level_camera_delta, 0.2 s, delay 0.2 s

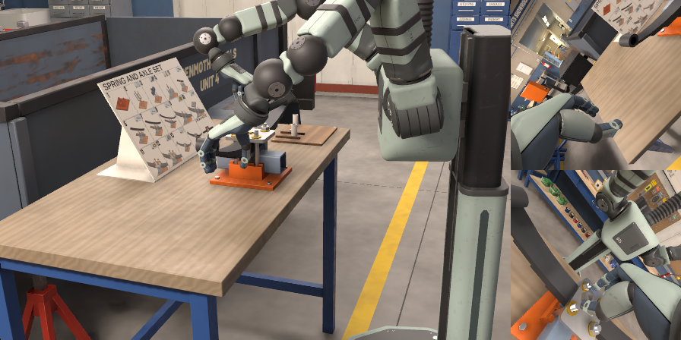R -36 398 1627, 4 100 -1, 92 -4 -38, 7, tips 13 24 104, 13 50 105, 6 37 53, -8 35 47. L -61 390 1107, 0 100 1, 93 0 -38, 40, tips 37 -22 103, 17 -75 105, 6 -75 107, -11 -74 102. Base. Camera 1388, -1 34 94, 100 3 0

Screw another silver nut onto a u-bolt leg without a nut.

R499500500500500500493t501511497i502490497m500500500r500500501 L499500500500500500499t500500500i500501500m500501500r500499500 B500495520
